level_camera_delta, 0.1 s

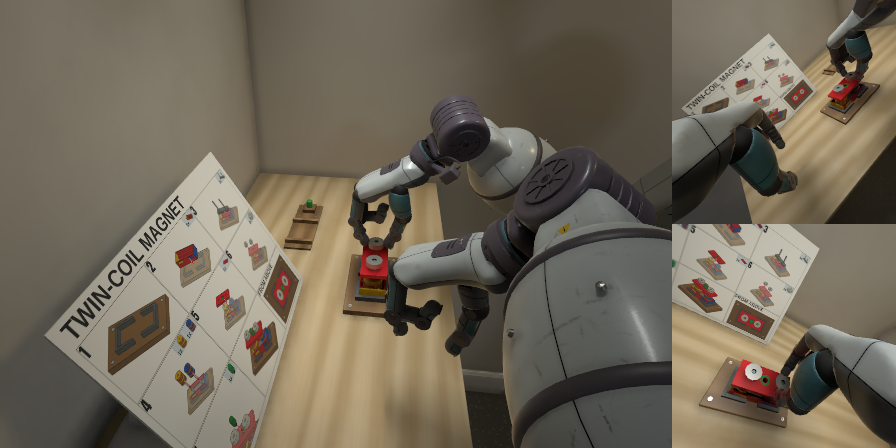R 80 476 700, -1 100 -1, -96 -1 28, 11, tips 20 36 153, 24 81 154, 9 54 85. L 116 416 403, -1 100 0, 90 1 -43, 29, tips 22 -24 154, 22 -92 155, 9 -54 92. Base. Camera 570, 0 54 84, 100 0 0

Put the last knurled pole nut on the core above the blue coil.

R499500499502557499489t503508499i500493499m500500497 L500500500500500500501t500500500i500500500m500499500
